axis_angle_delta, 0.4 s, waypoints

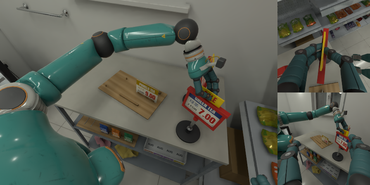R 321 -195 1170, 33 94 -7, 94 -33 9, 126, tips 0 -75 146, 12 74 147, -12 74 147. L 561 -7 1111, 14 -63 -76, -99 -13 -7, 0, tips 0 7 144, 12 -7 146, -12 -8 146. Base. Camera 177 -114 1487, 38 53 -76, 82 -57 1

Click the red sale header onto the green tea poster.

right position: 0.0 0.0 -0.1; rotation: 0.21 0.98 -0.05 0.1
left position: 0.0 0.0 0.5; rotation: -0.06 0.96 -0.28 0.1; thumb: 0.0 0.2 0.0; index: 0.0 -0.2 0.0; middle: 0.0 -0.2 0.0
base: 0.0 0.0 0.0
